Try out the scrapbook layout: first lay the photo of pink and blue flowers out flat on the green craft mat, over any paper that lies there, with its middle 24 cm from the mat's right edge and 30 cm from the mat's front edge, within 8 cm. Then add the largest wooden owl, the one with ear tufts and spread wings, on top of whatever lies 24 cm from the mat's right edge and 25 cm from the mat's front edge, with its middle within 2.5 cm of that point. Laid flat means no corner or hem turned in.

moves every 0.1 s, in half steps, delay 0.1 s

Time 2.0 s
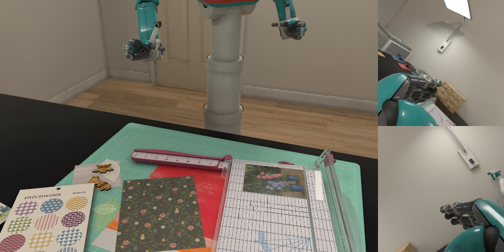C528 R477552446552485416416473453064t510492581i514569582m503570583r492570580l481569568e473524514 L566550485426483435433510574063t510508581i514431582m503430583r492430580l481431568e574523556

hold
Rm500499500
Ri499500500m500487499r500493501l500499501
Ri497500500m500471490r500472496l501484505
Ri496500500m501464475r501461481l504464497
Rm502474472r502467465l505460478
Rm501489480r502485469l503475470
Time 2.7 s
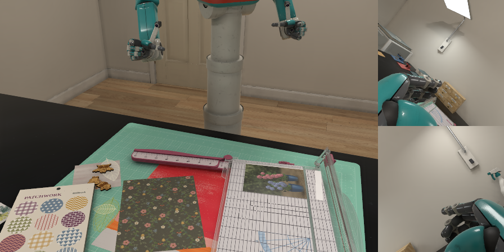C528 R477552446552485416416473453048t510492581i510569582m504531560r493529561l485532564e473524514 L566550485426483435433510574063t510508581i514431582m503430583r492430580l481431568e574523556

Rl501493478
Rm500499496r500500495l500501489
Rm500500497l500500497
R502500498r500500499l500501498
R509504489504496500500l500500499
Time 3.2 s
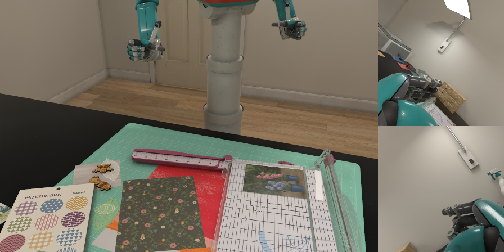C528 R477552445552485416416473453047t510492581i510569582m504529550r494526544l486525541e473525514 L566550485426483435433510574063t510508581i514431582m503430583r492430580l481431568e574523556

R522512474508490499500
R539518457512486501500e508514475
R554524440518480503500e514520469
R567528427524474506500e515522459
R577528419527472510500e517522447
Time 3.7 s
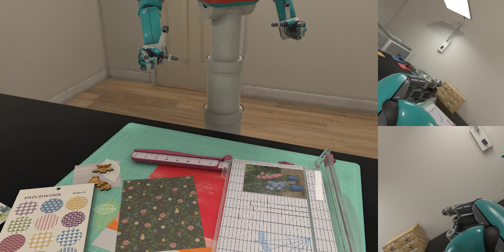C528 R489558433565497424426479437047t510492581i510569582m504529549r494526543l486525540e475529507 L566550485426483435433510574063t510508581i514431582m503430583r492430580l481431568e574523557

R584526412531470516500e520520437
R588524406534470522500e521516428
R584518404534472530500e525512422
R576508403535474538500e527506418
R566498405535480542500
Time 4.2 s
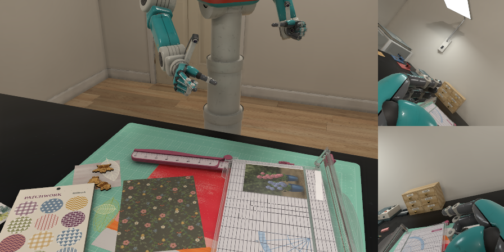C528 R513564408578534448449486415047t510492581i510569582m504529549r494526543l486525540e482533487 L566550485426483435433510574063t510508581i514431582m503430583r492430580l481431568e574523556

R556488412533490544500
R554484430535496544500e535484422
R564492462537500544500e540482435
R572502495533506546500e547484451
R567500514523512549500e550486465
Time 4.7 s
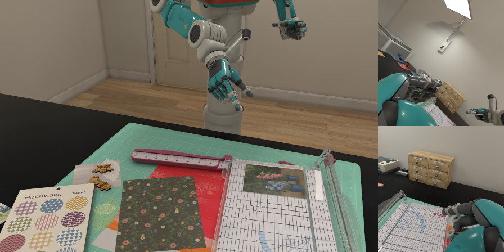C528 R528564394560573467457495410047t510492581i510569582m504529549r494526543l486525540e490530471 L566550484426483435433509574063t510508581i514431582m503430583r492430580l481431568e574523557

R553484515509518547500e548486471
R539466509495522542500e544484473
R526454506484524537500e539484477
R518448505480524529500e533484482
R514448505477522522500e529486486
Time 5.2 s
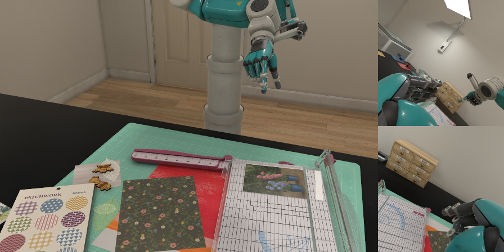C528 R539555396518588455444471422047t510492581i510569582m504529549r494526543l486525540e504525462 L566550485426483435433509574063t510508581i514431582m503430583r492430580l481431568e574523557

R510456505479516515500e521488489
R506468504483512509500
R502482502
R498492502
R496498502500500500500
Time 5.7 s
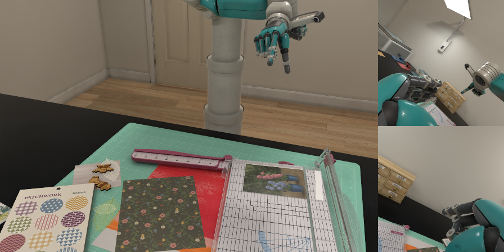C528 R541548397506582444440458432047t510492581i510569582m504529549r494526543l486525540e507523461 L567550485426483435433509574063t510508581i514431582m503430583r492430580l481431568e574523557

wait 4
R498498502
R496498504
hold
R498498502
hold
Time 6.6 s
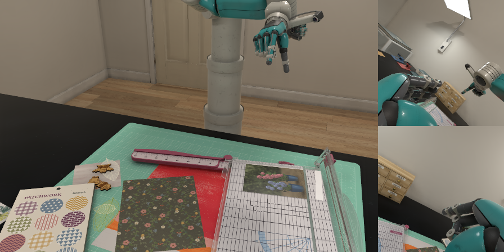C528 R541548397506582444440458432047t510492581i510569582m504529549r494526543l486525540e507524461 L566550485426483435433509574063t510508581i514431582m503430583r492430580l481431568e574523557

hold
R498502502 L498502502
R498512502e506516506 L498512502e512512499
R498524502e509534509 L498524502e518524499
R498534502e511546511 L500534502e518534499
R498544502e511548511 L500544502e514540495
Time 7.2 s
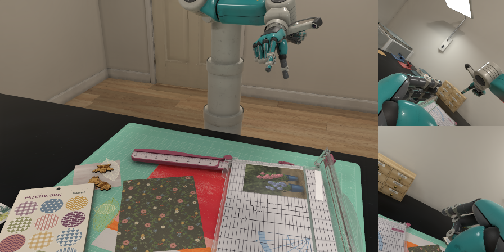C528 R541553397506582444440458432047t510492581i510569582m504529549r494526543l486525540e508530463 L567555485426483435433510574063t510508581i514431582m503430583r492430580l481431568e577527556

R498552502e513548509 L498554500e511546489
R498550502e511546507 L498552500e509546489
R498544502e508544505 L498544502e510540495
R498538500e506542504 L498536502e508538499
R498538502e506544504 L498536502e508538499
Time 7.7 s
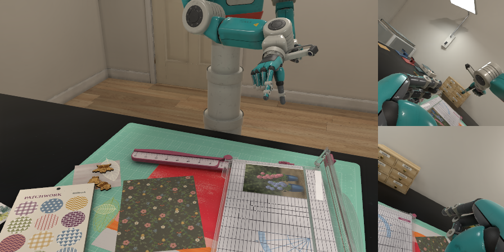C528 R541566397506582444440458432047t510492581i510569582m504529549r494526543l486525540e510543466 L567568485426483435433509574063t510508581i514431582m503430583r492430580l481431568e579539555

R498540502e506544504 L498540502e508540497
R498540502e506544504 L498542500e508542495
R496540500e506544504 L498542500e506542496
R496540500e506544504 L498542502e506540496
R498540502e506542502 L498540502e508540495
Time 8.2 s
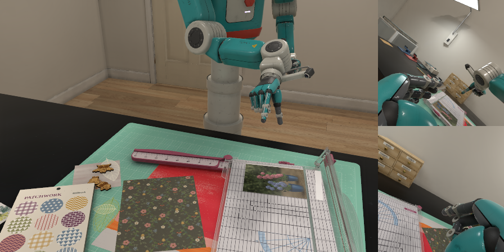C528 R541577397506582444440458432047t510492581i510569582m504529549r494526543l486525540e511555467 L567579485426483435433509574063t510508581i514431582m503430583r492430580l481431568e581550554

R498538502e506542502 L498538500e508538497
R498536502e506542504 L498536500e508538497
R498536502e506542504 L498536502e508538497
R498540502e506542504 L498540502e508540495
R498540502e508542505 L498540500e508540495
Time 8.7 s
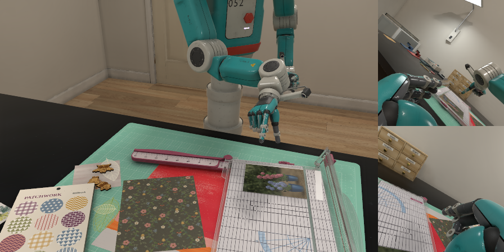C528 R541588397506582444440458432047t510492581i510569582m504529549r494526543l486525540e513567468 L567590485426483435433510574063t510508581i514431582m503430583r492430580l481431568e583560553

R498532500e510542505 L498534500e510536497
R498522500e510540505 L498524502e512530503
Re508524505 L498512502e510516501
Le506506498
R496500502
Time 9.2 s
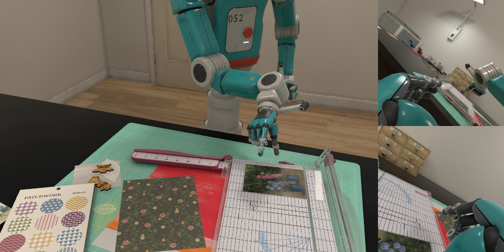C528 R541593397506582444440458432047t510492581i510569582m504529549r494526543l486525540e515575470 L567595485426483435433510574063t510508581i514431582m503430583r492430580l481431568e585566554

hold
hold
Rt500501500i500499500
R500504498t500514501i500488501
R500510496t500515501i500488501
R500512496t500513500i500490500e497496486
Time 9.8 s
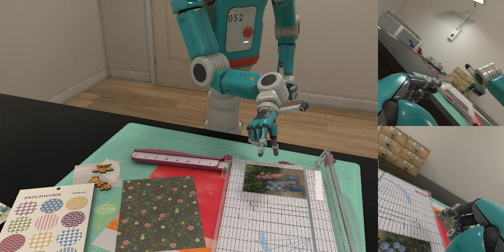C528 R541594397506582444440458432041t510496582i510565583m504529549r494526543l486525540e515574470 L567595485426483435433510574063t510508581i514431582m503430583r492430580l481431568e585566553

R500510496t500509500i500491500e495494484
R500510494t500498500i500499500e497494484
R500512496t500511499i501487498m500500499r500500499l500500499e499494486
R500510496t500501500i500496500r499500500l501500500e499494486
R498510496498502500500t500503500i500497500e499494486
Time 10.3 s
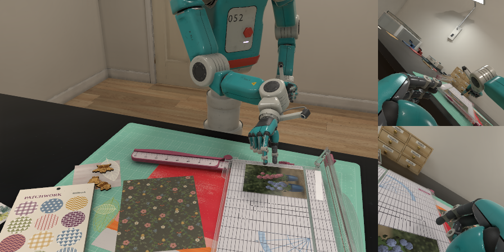C528 R542598395506582444440458432016t510513582i510548583m504529549r494526543l486525539e514573466 L567596485426483435433509574063t510508581i514431582m503430583r492430580l481431568e585566553

R500510496r500500501e501492486
R500510494t500501500m500500501e503492488
R500510494e503492488
R500510496e503492488
R500510496
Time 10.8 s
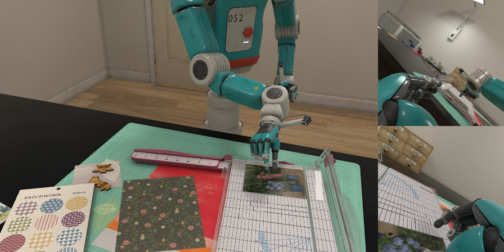C528 R542601393506582443440457433016t510513582i510548583m504529549r494526544l486525540e514571463 L567596485426483435433509574063t510508581i514431582m503430583r492430580l481431568e585566553

R500510496
R500510496
R500510496
hold
hold
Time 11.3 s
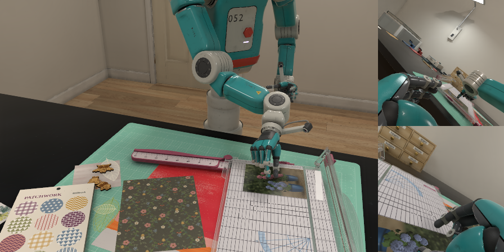C528 R543604392506582443440457433015t510513582i510548583m504529549r494526544l486525540e516570461 L567596485426483435433509574063t510508581i514431582m503430583r492430580l481431568e585566553

hold
R498502502
R498506502502500498500
R498506502
R496504502
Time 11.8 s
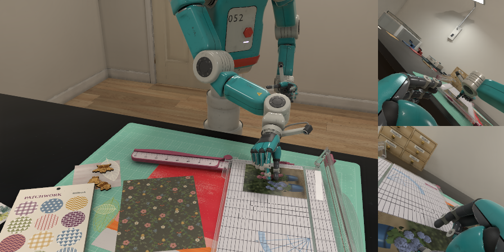C528 R543605392506582444439458432015t510513582i510548583m504529549r494526544l486525540e516569461 L567596485426483435433509574063t510508581i514431582m503430583r492430580l481431568e585566553

R496504502
R498504500e499492490
R498498500e502498498
Rt499497500
hold
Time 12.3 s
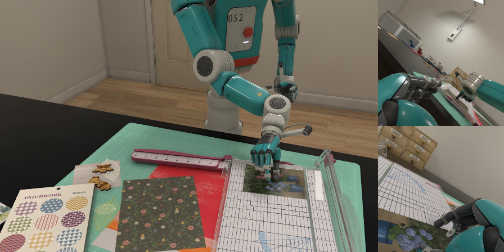C528 R543605392506582444439458432014t511515582i510548583m504529549r494526544l486525540e516569461 L567596485426483435433509574063t510508581i514431582m503430583r492430580l481431568e585566553

hold
Rt499497500
Rt498498500
hold
R496500500
R492500501t498498501
R484500499
R476500498e480502493
R468502494t498498500e473504492
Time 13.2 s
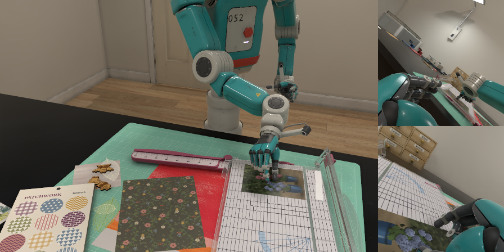C528 R541605391507582444439458432015t511514582i510548583m504529549r494526544l486525540e514570461 L567596485426483435433509574063t510508581i514431582m503430583r492430580l481431568e585566553

R459502493
R453502491
R451500491t496497500
R451500491
R453502491
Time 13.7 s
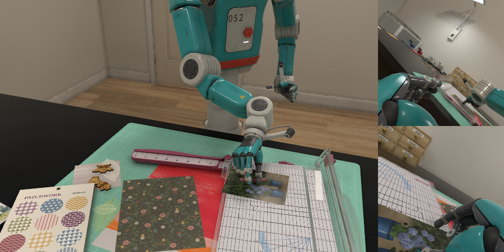C528 R531605389507582444439459432015t511514582i510548583m504529549r494526544l486525540e505572461 L567596485426483435433509574063t510508581i514431582m503430583r492430580l481431568e585566553

R461502493
R470502494t496497500
hold
R492502501t495497500
hold
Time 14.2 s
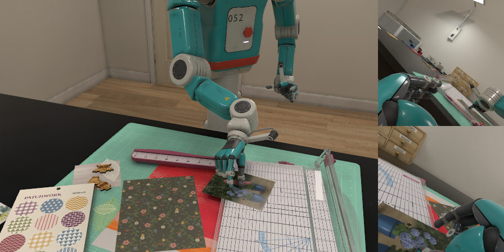C528 R524605387507582444439458432015t511513582i510548583m504529549r494526544l486525540e501572461 L567596485426483435433509574063t510508581i514431582m503430583r492430580l481431568e585566553

hold
R496494502500502500500
R494488502502502496500
R492488505507506487500
R490490507511510481500t502501500
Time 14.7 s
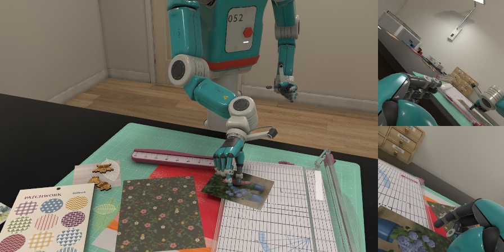C528 R523604387508583445437461433018t507511582i510548583m504529549r494526544l486525540e500573461 L567596485426483435433509574063t510508581i514431582m503430583r492430580l481431568e585566553

R490490507514512475500t503502500
R488490507516514471500t503502500
R489492509516516471500
R489492509516516471500
R489492509516516471500
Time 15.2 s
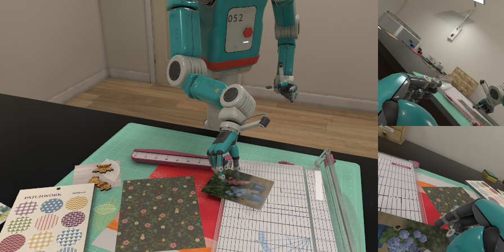C528 R520602389524587456421491439016t510513582i510548583m504529549r494526544l486525540e499573462 L567596485426483435433510574063t510508581i514431582m503430583r492430580l481431568e585566553

R489492509516516471500
R489494509514516471500
R487494509514514471500e492498495
R487496511516514471500e492496495
R487496511516516471500e496496496
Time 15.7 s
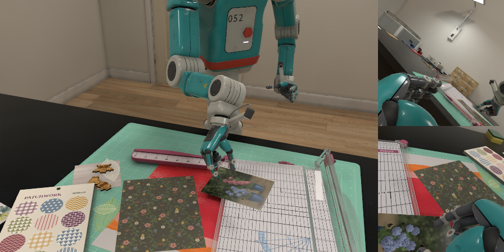C528 R518600391542584465415522452016t510513582i510548583m504529549r494526544l486525540e498573461 L567596485426483435433510574063t510508581i514431582m503430583r492430580l481431568e585566553

R489498509516516471500
R489498509516514473500
R489500509516514473500
R487500509516516471500
R487502511516516471500
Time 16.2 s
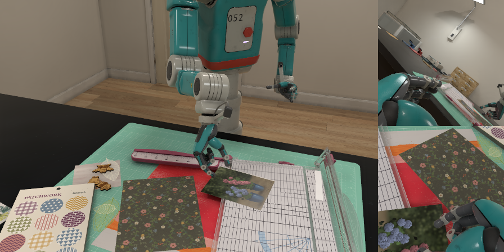C528 R515600393558576470419551470016t510513582i510548583m504529549r494526544l486525540e497572461 L567596485426483435433510574063t510508581i514431582m503430583r492430580l481431568e585566553

R489504511516514471500
R489504511516514471500
R489504509516516471500
R489506509516516471500
R489506511516516471500
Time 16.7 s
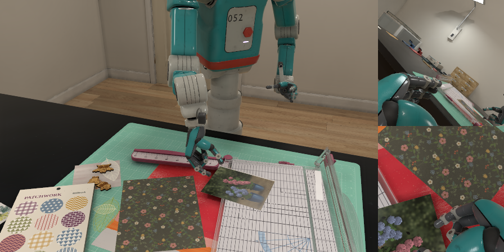C528 R512601395573562472434574491016t510513582i510548583m504529549r494526544l486525540e497572460 L566596485426483435433510574063t510508581i514431582m503430583r492430580l481431568e585566553

R489506511516516471500
R489506511516514471500
R489506511514514473500
R491506509513512477500
R495504508511510483500
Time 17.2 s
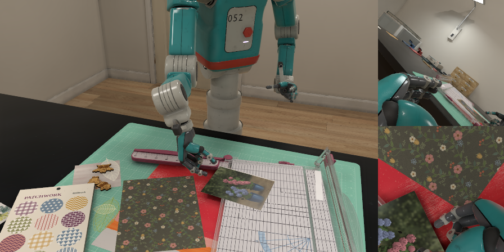C528 R510603398583546469455589510016t510513582i510548583m504529549r494526544l486525540e496572460 L566596485426483435433510574063t510508581i514431582m503430583r492430580l481431568e585566553

R496502506507506487500
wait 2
R498498502
hold
R500500502
R502510500
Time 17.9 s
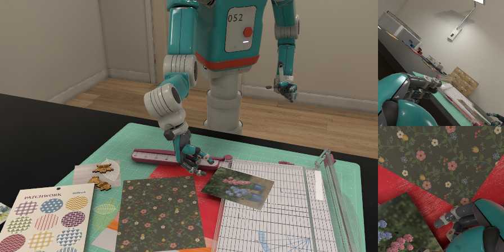C528 R509603398585543469460590514016t510513582i510548583m504529549r494526544l486525540e495571459 L566596485426483435433510574063t510508581i514431582m503430583r492430580l481431568e585566553

R504518498
R510514495
R514508493
R515502491
R517500491
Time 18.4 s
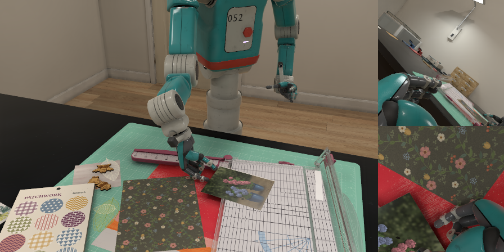C528 R512607396585543469460590514016t510513582i510548583m504529549r494526544l486525540e497570457 L566596485426483435433510574063t510508581i514431582m503430583r492430580l481431568e585566553

R518498493500500498500
R516494495t500505500i500494500
R508484497497500492500
R500478500495502486500t500505500
R496476502493502486500t501506499i501494499m500500499r500500499l500501499
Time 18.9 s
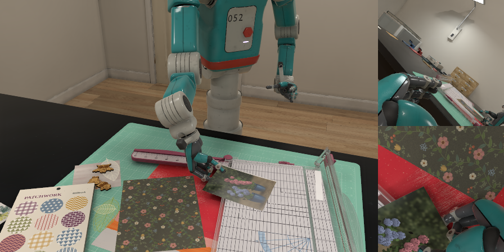C528 R515604394587539468464592514009t510517582i510543583m504529549r494526544l486525540e498569456 L566596485426483435433510574063t510508581i514431582m503430583r492430580l481431568e585566553

R496476504493500488500t500501500i500498500m500500499r500501500l500501500e488506505
R498484504497498492500t500501500i500501500m500499500r500501500
Rt500499500m500500501r500500501
Rr500499500
Rt500505500i500495500
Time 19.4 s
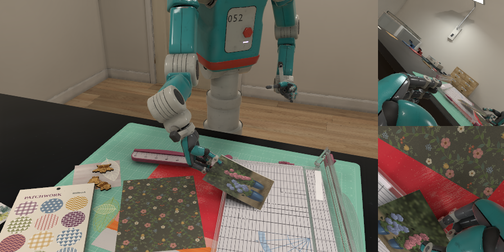C528 R515601395589531467471595511006t510519582i510542583m504529549r494527544l486526540e496570457 L566596485426483435433510574063t510508581i514431582m503430583r492430580l481431568e585566553

Rt500505500i500495500
Rt500505500i500494500
Rt500505500i501494500
Rt500504500i501494499
Rt500505500i501494498
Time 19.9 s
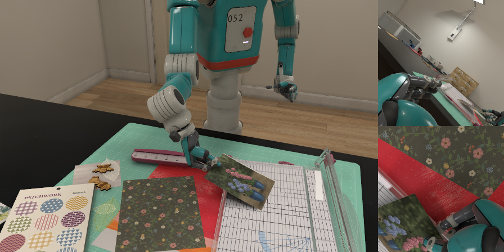C528 R515601395589531467471595511000t510526582i511535583m504529550r494526544l486526540e496570457 L566596485426483435433510574063t510508581i514431582m503430583r492430580l481431568e585566553

Rt500506500i501494498
Rt500508499
Rt501508497i501494498m500500499
Rt500510497i501492497m500500498r500500499l500500499
Rr500500498l500500498
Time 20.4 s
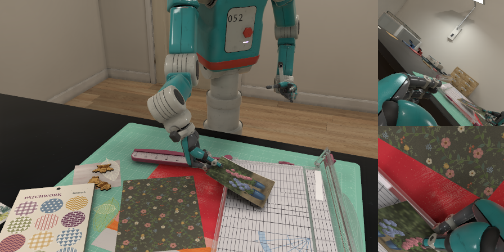C528 R515601395589531467471595511000t510525584i511533583m504529549r494526543l486526539e496570457 L566596485426483435433510574063t510508581i514431582m503430583r492430580l481431568e585566553

Rm500500498
Rm500500498
Rr500501499l500500499
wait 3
R502498502
hold
hold
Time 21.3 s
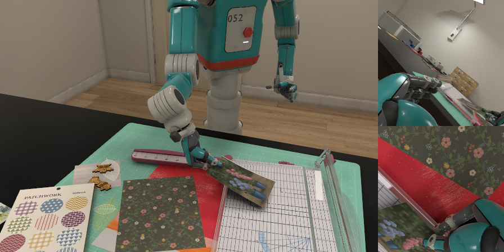C528 R515601395589531467471595511000t510525584i511533583m504529546r494527541l486526537e497570457 L566596485426483435433510574063t510508581i514431582m503430583r492430580l481431568e585566553

R500500502
hold
hold
R500476502498506494500
R498454504495510488500e491508511
R490446505493512486500e487508511
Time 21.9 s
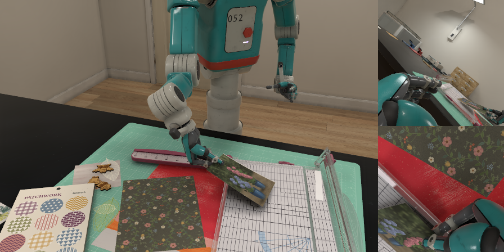C528 R515596395589527463475596510000t510525584i511533583m504529546r494527541l486526537e496571459 L566596485426483435433509574063t510508581i514431582m503430583r492430580l481431568e585566553

R478448501493516488500
R456460499495524492500
R434476498500530498500
R418488497502534502500
R414496496502534502500
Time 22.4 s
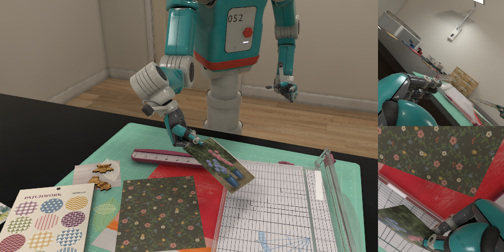C528 R501587393579522443482598513000t510525584i511533583m504529546r494527541l486526537e492572461 L566596485426483435433510574063t510508581i514431582m503430583r492430580l481431568e585566553

R418508495502532502500
R426518497500532502500
R442522498500526502500
R462520501502518502500
R480512501
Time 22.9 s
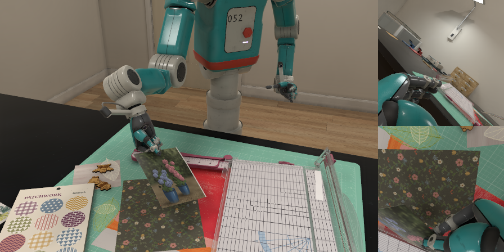C528 R483592391562524425485597518000t510525584i511533583m504529546r494527541l486526537e487572462 L566596485426483435433510574063t510508581i514431582m503430583r492430580l481431568e585566553

R494504500500504500500
hold
hold
hold
R500510502506500506500
R500524502513498511500
